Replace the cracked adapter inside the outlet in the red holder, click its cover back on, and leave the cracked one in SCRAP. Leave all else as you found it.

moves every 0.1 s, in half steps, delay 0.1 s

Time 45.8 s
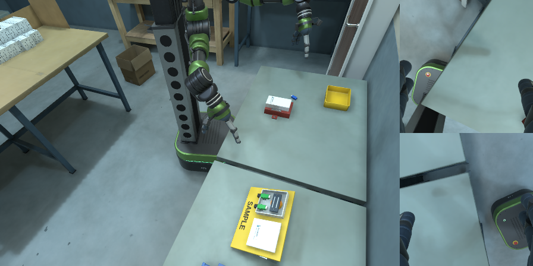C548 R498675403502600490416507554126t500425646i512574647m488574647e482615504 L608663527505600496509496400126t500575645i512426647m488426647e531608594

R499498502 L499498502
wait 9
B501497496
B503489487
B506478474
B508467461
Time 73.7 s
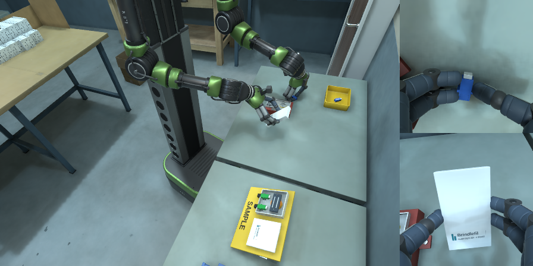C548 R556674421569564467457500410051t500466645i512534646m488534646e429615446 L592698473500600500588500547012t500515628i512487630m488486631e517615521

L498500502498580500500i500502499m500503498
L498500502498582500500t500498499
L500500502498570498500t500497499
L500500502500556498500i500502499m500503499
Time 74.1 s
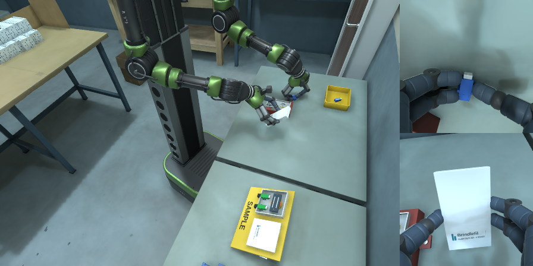C548 R556673421569564467457500410051t500466645i512534646m488534646e429615446 L591698473499600500600501506011t500515628i512487630m488486630e513615526

L500500500500534498500t500498500
Lt500499500m500502499
Lt500499500i500501500m500501500
L498500502t500501500i500499500m500499500
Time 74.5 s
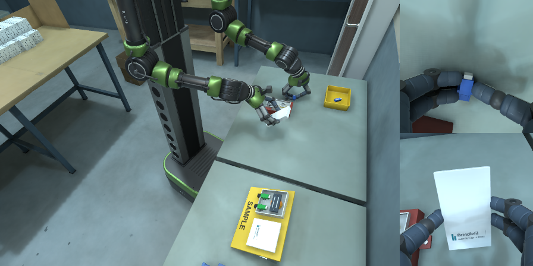C548 R556674421569564467457500410051t500466645i512534646m488534646e429615446 L592698473500600500598500481011t500514628i512487630m488486630e510615528

Lt500502500i500497500m500498500
Lt500504500i500496500m500497500
Lm500497500
Lt500503500
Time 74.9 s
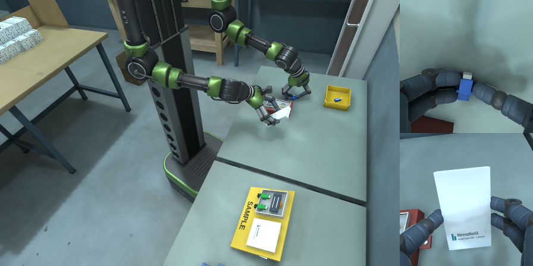C548 R556674421569564467457500410051t500466645i512534646m488534646e429615446 L592698473500600500598500481015t500516628i512485630m488484631e510615528

Lt500503500i500499500
L498498502t500506501i500495500m500496500
L498488502t500513501i500489500m500489500
L500476502t500514501
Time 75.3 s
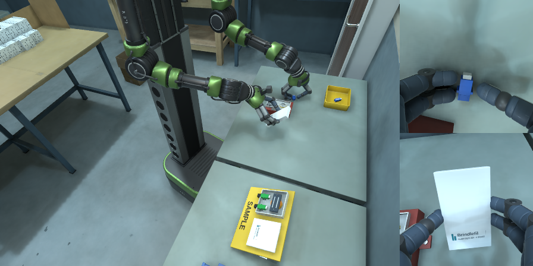C548 R556674421569564467457500410051t500466645i512534646m488534646e429615446 L591698473500600500598500481024t500521628i512480630m488480630e510615528

L504468500t500508501m500494500
L510468500500498500500t500501501
L508478500500480500500t500498500
L506488500500458500500
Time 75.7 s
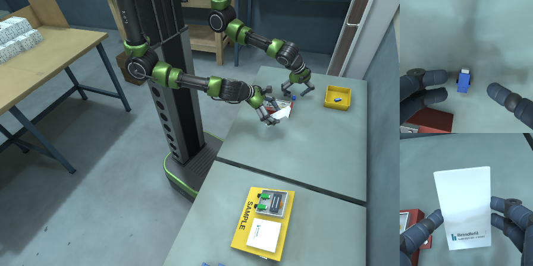C548 R556673421569564467457500410051t500466645i512534646m488534646e429615446 L592694473500600500598500482042t500531630i512472630m488472631e510615528

L500496500500428500500t500498500
L498500500500404500500t500499500
L500498500500388500500
L500498500500380500500
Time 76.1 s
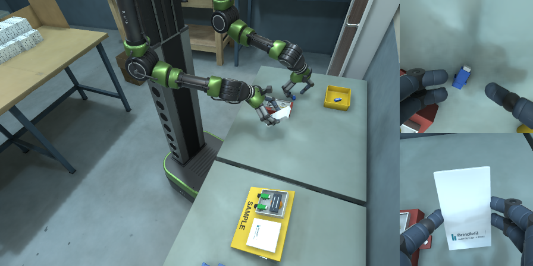C548 R556674421569564467457500410051t500466645i512534646m488534646e429615446 L593693473500600500597500524040t500529629i512472630m488472631e513615526

L500498500500380500500
L500498500502380500500
L500498500502380500500
L500498500502382500500
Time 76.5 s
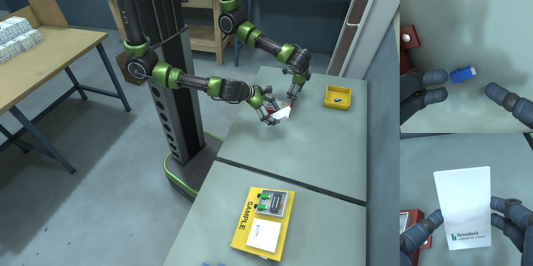C548 R556674421569564467457500410051t500466645i512534646m488534646e429615446 L593693473500600499559501581040t500529629i512472630m488472631e521614518

L498498502502398500500
L498496502502422500500
L498496502502452500500
hold
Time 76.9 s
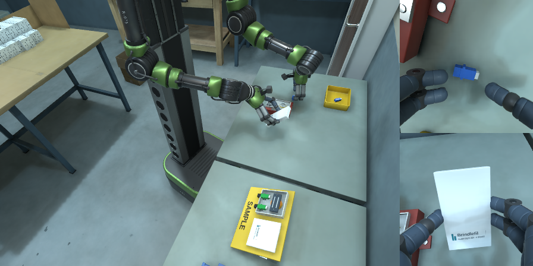C548 R556674421569564467457500410051t500466645i512534646m488534646e429615446 L593693473501600500506500600040t500529629i512472630m488472631e529612511

hold
hold
hold
L500514500
L500528502500498500500
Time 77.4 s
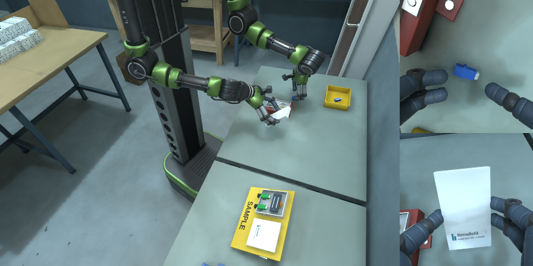C548 R556674421569564467457500410051t500466645i512534646m488534646e429615446 L593693473500600501500499600040t500529629i512472630m488472631e531612510

L500534502
L498528502
L498516500
hold
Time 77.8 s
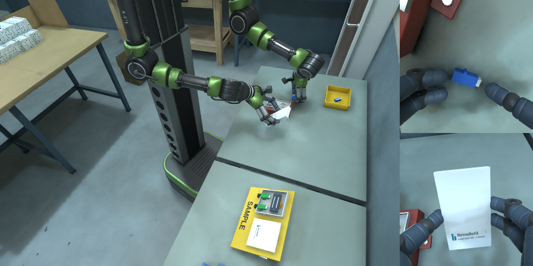C548 R556674421569564467457500410051t500466645i512534646m488534646e429615446 L593698473500600501499499600040t500529629i512472630m488472631e532611508

hold
hold
Lt500500501
Lt500496501i500505500m500505500
hold
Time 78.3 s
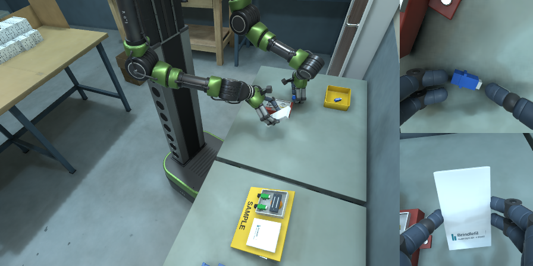C548 R556674421569564467457500410051t500466645i512534646m488534646e429615446 L593698473500600501499499600040t500529629i512472630m488472631e533611508

Lt500495500i500505500m500505500
Lt500495500i500505500m500505500
Li500504500m500504500
Li500501500m500501500
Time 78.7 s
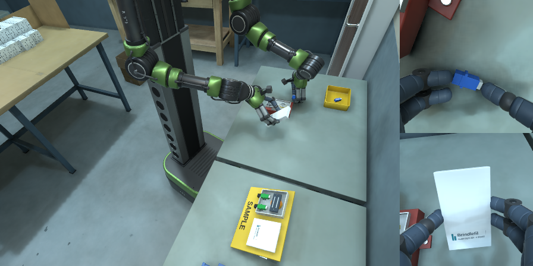C548 R556674421569564467457500410051t500466645i512534646m488534646e429615446 L593698473500600501499499600030t500524629i512478630m488478631e533611508

Li500501499m500500499
Lt500497499i500503499m500501499
Lt500496498i500504498m500503499
hold
Rt500531491m500472491 Lt500496498i500505498m500503499
Lt500496499
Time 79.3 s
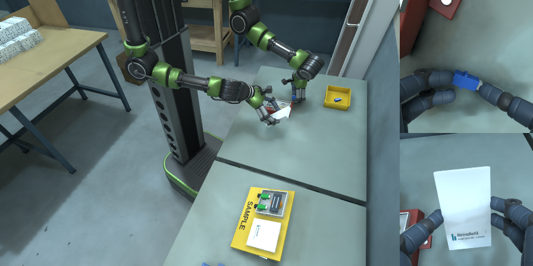C548 R556674421569564467457500410051t500466645i512534646m488534646e429615446 L593698473500600501499499600025t500522628i512479630m488482629e533611508

hold
hold
L498494502
L498484502500502500500
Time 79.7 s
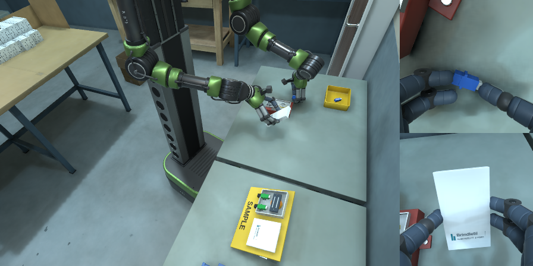C548 R556673421569564467457500410051t500465645i512533646m488533646e429615446 L593698473500600501499499600024t500522628i512478630m488483629e533611508

L498470502500512500500
L498458500500522500500
L496450500500534500500
L494448498500540500500
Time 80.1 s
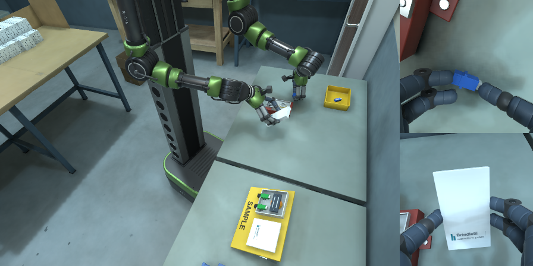C548 R556674421569564467457500410051t500465645i512533646m488533646e429615446 L593694473500600501507499600024t500522628i512478630m488483629e531612510

L490450498500546500500
L486450494500546500500
L480454492500548500500
L474458489500546500500
